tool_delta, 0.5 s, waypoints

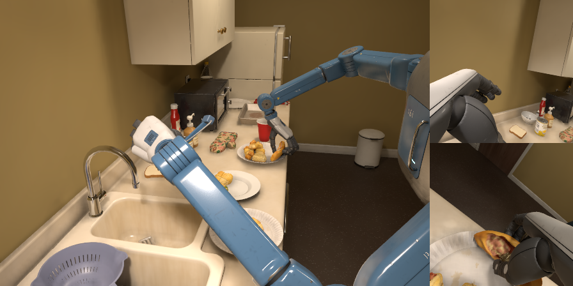R 301 725 1524, -23 97 4, 96 24 -18, 34, tips 22 62 174, 33 114 149, 7 120 157, -19 111 150, -45 97 129. L -137 369 863, 15 55 82, 80 42 -43, 136, tips 21 15 175, 30 -148 177, 6 -149 178, -18 -150 173, -40 -147 146. Camera 759, -1 40 91, 100 3 0

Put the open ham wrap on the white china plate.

R500500500500500500475t506526487i500500500m500500501r500500500 L500500500500500500500
